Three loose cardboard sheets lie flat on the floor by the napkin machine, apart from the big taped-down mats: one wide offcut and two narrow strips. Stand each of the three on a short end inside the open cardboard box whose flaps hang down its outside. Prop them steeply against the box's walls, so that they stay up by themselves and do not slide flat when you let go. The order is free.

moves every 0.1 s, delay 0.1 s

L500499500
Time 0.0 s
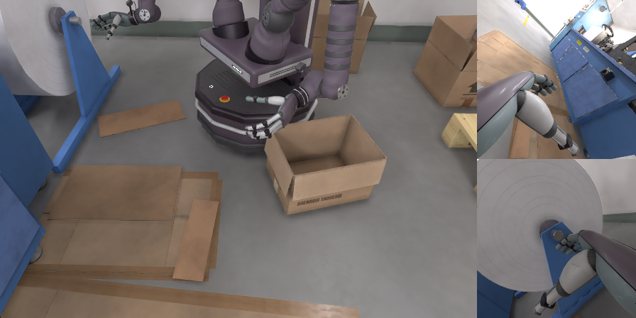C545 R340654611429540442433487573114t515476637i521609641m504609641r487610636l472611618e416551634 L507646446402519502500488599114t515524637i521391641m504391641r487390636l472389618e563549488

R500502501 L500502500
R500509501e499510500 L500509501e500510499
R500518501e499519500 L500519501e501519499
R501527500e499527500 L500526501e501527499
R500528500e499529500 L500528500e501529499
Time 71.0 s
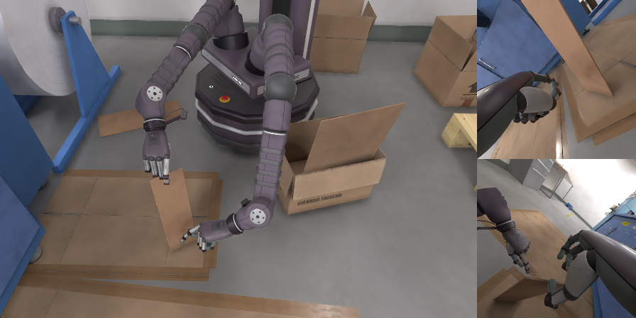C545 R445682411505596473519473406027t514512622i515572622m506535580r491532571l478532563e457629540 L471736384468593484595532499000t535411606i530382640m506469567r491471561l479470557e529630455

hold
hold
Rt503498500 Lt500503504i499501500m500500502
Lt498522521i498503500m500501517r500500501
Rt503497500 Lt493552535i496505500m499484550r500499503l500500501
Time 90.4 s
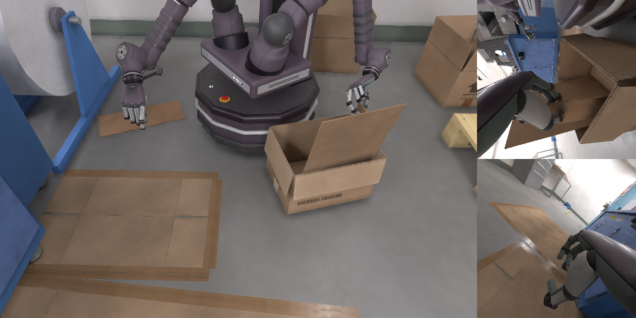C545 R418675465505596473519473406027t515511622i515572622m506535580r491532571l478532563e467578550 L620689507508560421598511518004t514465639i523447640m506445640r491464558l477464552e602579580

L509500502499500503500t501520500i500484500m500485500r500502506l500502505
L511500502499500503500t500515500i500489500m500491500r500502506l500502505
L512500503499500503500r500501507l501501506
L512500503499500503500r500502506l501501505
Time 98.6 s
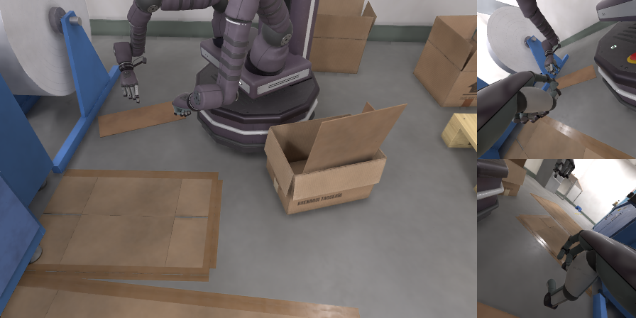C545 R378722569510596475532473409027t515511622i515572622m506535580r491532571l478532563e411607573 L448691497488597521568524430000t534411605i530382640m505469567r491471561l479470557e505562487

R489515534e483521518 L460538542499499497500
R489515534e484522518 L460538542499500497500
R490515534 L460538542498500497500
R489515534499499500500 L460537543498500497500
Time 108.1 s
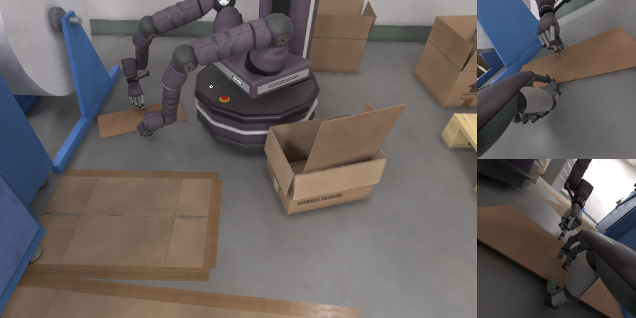C545 R366763612510596474534473410028t515511622i515572622m506535580r491532571l478532563e397650612 L390768558503598518571510431000t534411605i530385641m505469567r491471561l479470557e451638516

R505459487 L500501503i501492497
R506453483 Li501491497
R509451477t500503499e502458467
R511452473e505456467 Li500491496
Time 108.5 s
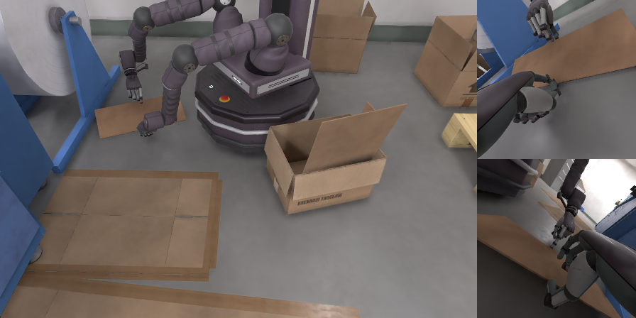C545 R367748608509596475535473410028t515511622i515572622m506535580r491532571l478532563e396634603 L390768557503598518571510431000t534411605i530385641m505469567r491471561l479470557e451638516

R513455468e508458465
R514458464e511460467 Li500490496
R516462460 L500501503i501490496
R517466457 Li501489496
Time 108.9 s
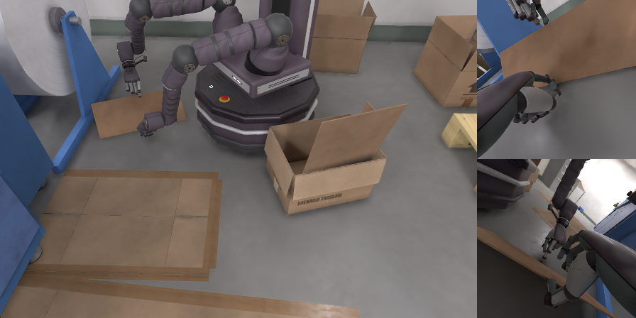C545 R370735600509596475535473410026t515512621i515572622m506535580r491532571l478532563e398623594 L390768558503598518571510431000t534411605i529384641m505469567r491471561l479470557e451638516

R518471454
R519475453 Li501489495
R518482457e519478472
R515487463t500499500
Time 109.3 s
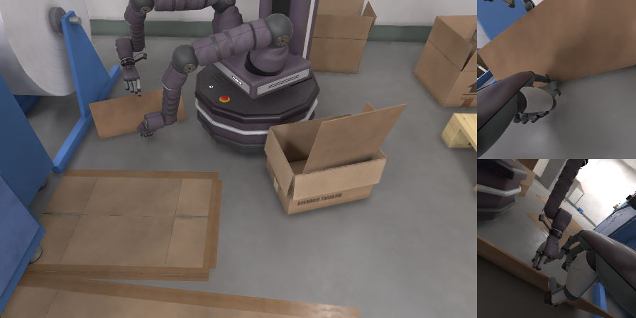C545 R377724583510596474535473410024t515514621i515572622m506535580r491532571l478532563e405608582 L391769558503598518571510431000t534411605i529380639m505469567r491471561l479470557e451638516

R512492473t500498501
R508495482t500497501 L500499501
R505498490 L501496496i501496498
Rt500498500 L503492490
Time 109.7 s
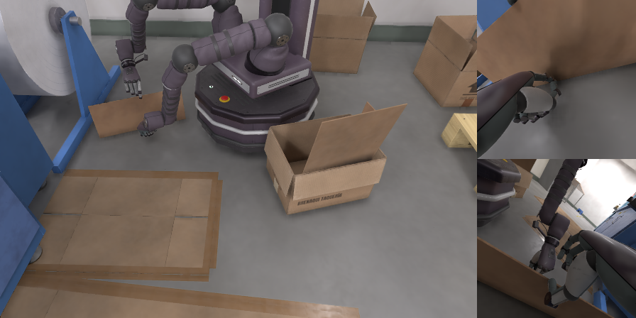C545 R380722576510596474535472410027t515512622i515572622m506535580r491532571l478532563e409605577 L391769558504598517571509431000t534411605i530375637m505469567r491471561l479470557e451638516

L504484479499501500500i500501501
L505477468498502501500i499507503
L503471461497503501500i499508504
L502469459496504501500i500506502
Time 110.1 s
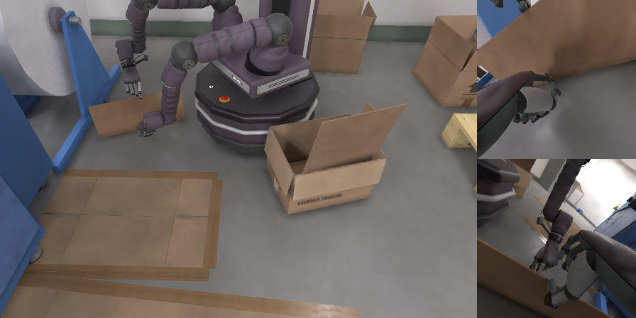C545 R380722576510596474535472410027t514512622i515572622m506535580r491532571l478532563e409605577 L392762549503599515570509429000t534411605i530380639m505469567r491471561l479470557e452630511

Rt501499500 L501470461496504501500i500503501
L500473466497504500500
L500479474498503500500
L500486482498502500500
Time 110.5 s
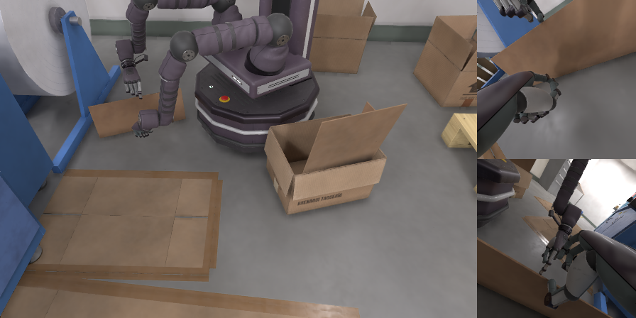C545 R380722576510596474535472410027t515511622i515572622m506535580r491532571l478532563e409605577 L392753537503599511567506426000t534411605i530382640m505469567r491471561l479470557e453621508

L500492490
L500496495
hold
hold
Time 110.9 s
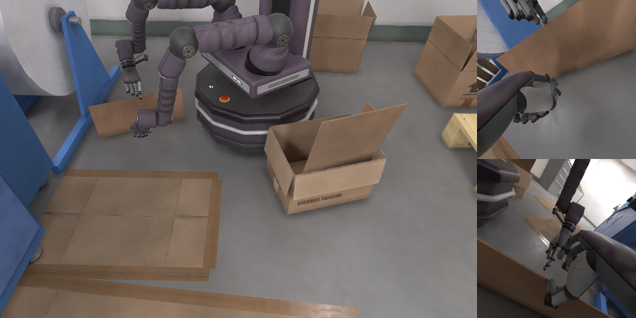C545 R380722576510596474535472410027t515511622i515572622m506535580r491532571l478532563e409605577 L392752534503599510566506425000t534411605i530382640m505469567r491471561l479470557e453619508

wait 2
Rt501499501 Lt500507508i499501500m500501503
Lt498530527i497503501m500501522r500500501
Lt489576537i496506501m500473559r500499504l500500502
Lt486586525i496507500m500442564r500499505l499499504
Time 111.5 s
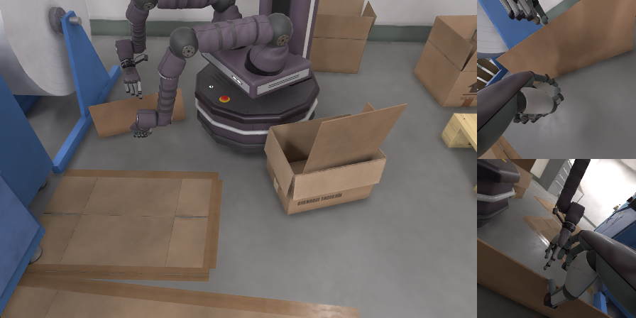C545 R380722576510596474535472410027t515511622i515572622m506535580r491532571l478532563e409605577 L392752534503599510566505425005t531447635i527386641m505467599r491470563l479470557e453619508

Rt500499500 Lt485570505m501433542r500499505l499499505
Lt490542493m501458512r500498505l499499504
Lt495521494i499500500m501474501r500498504
hold
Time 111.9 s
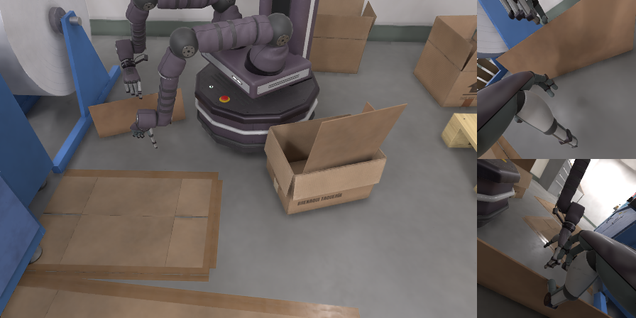C545 R380722576510596474535472410027t515511622i515572622m506535580r491532571l478532563e409605577 L392752534503599510566505425112t516522638i524391640m506398641r491468569l477469562e453619508

hold
Rt501499500 L502494505499502500500t500495502i500507500m500507500
L505487511497504500500t500489502i500513500m500512500
L509474524494508500500t500489502i500512500m500512500
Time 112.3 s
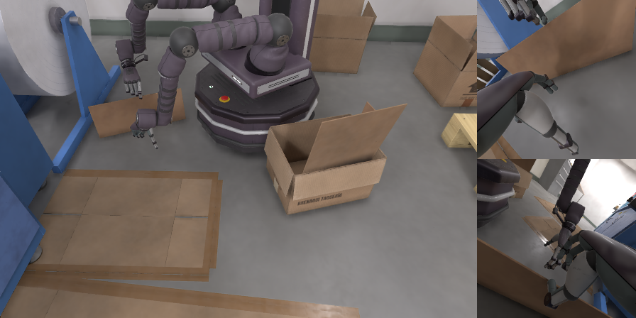C545 R380722576510596474535472410027t515511622i515572622m506535580r491532571l478532563e409605577 L392751535503600509566505425110t516521639i524396640m506396641r491468570l477468563e453619508

L514463534492511500500t499488500i500512500m500512500
L516455542490514500500t499488500i500513500m500512500
L519452544489515499500t500489500i500512500m500512500
L519452545488516499500t500489500i500512500m500512500
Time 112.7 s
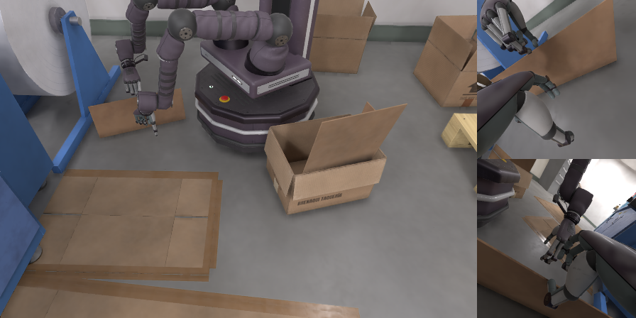C545 R380722576510596474535472410027t515511622i515572622m506535580r491532571l478532563e409605577 L396739545503600500556498417076t515504640i524413640m506413641r491468570l477468563e453606513

L519451545488516499500t500488500i500512500m500512500
L520452545489516500500t500490500i500506500m500506500
L520453545489515500500t500493500i500505500m500505500
L522457547490514500500t500503500i500502500
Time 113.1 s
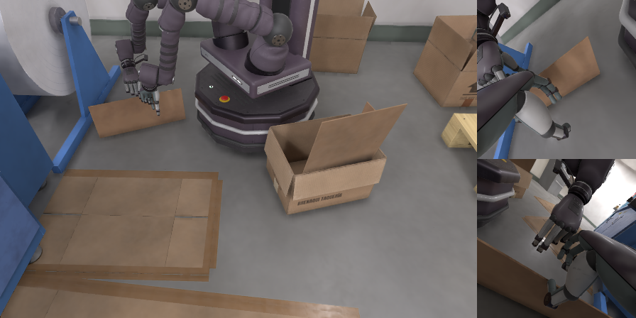C545 R380722576510596474535472410027t515511622i515572622m506535580r491532571l478532563e409605577 L403721561502599484537485409049t515489640i524426640m506425641r491468570l477468563e456584530

L523461549491512501500t501493499i499508499m500508498r500500497l500499498
L525469552493508502500t500499500i500501500m500501500r500501500l501500500
L527477553495505504500m500500501r500500501l500500501e510486493
L526487547497503504500t500492499i500504499m500504499r500500499l500500499e499510453
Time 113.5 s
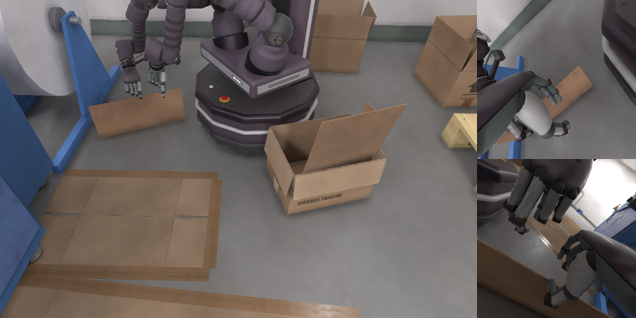C545 R380722576510596474535472410027t515511622i515572622m506535580r491532571l478532563e409605577 L409711575498597476528477407043t515487640i523430640m506430640r491468569l478468562e461574541

L523493538499501504500t500499500i500499500m500499500r500500501l500500501e492528433
L518496531500499505500r500500501l500500501e489537440
Rt500500499 L515497530502498505500l500500501e490537458
L517500533502497506500t500502500e488540471
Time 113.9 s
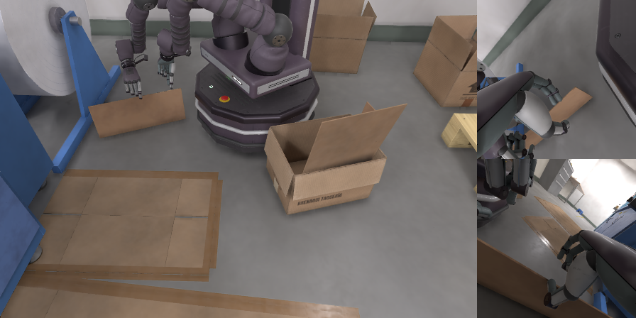C545 R380722576510596474535472410027t515511622i515572622m506535580r491532571l478532563e409605577 L417708590493596474529477407043t515486640i523429640m506429640r491468570l478468563e459583522

L519503536503496506500e487542480
L518504533503496506500e488537488
L513503525503496505500
L508502514
